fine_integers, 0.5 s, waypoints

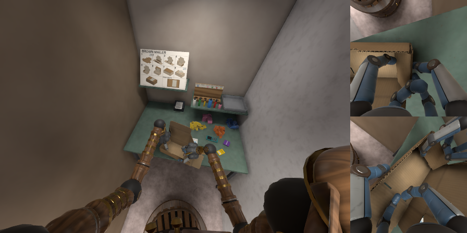R 546 -143 46, 41 53 -75, 85 -51 10, 136, tips 0 -79 178, -13 0 156, 0 77 178, -45 -1 177. L 649 5 45, 5 -5 -100, -19 98 -6, 0, tips 0 23 178, 51 -8 181, -4 26 112, -24 -1 178. Base. Head -8 47. Camera 112 -12 973, 67 -10 -74, -14 -99 0
54630,-14275,4632,-23361,-13825,-9604,13633,0,-7905,17841,-1290,-6,15628,-18,7688,17835,-4528,-73,17719,64918,548,4519,-2907,30807,-903,0,0,2253,17813,5090,-794,18071,-371,2550,11200,-2357,-81,17793,0,0,0,-1451,8283

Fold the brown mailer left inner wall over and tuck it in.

54571,-14088,3993,-23198,-13806,-9708,12138,0,-7386,17848,-1302,-7,15627,70,6531,17778,-6207,-224,18021,65008,502,4532,-2901,30836,-878,0,0,1281,17829,4402,-64,18235,317,2559,11610,-1900,-150,17843,-6,-11,-1,-1451,8283
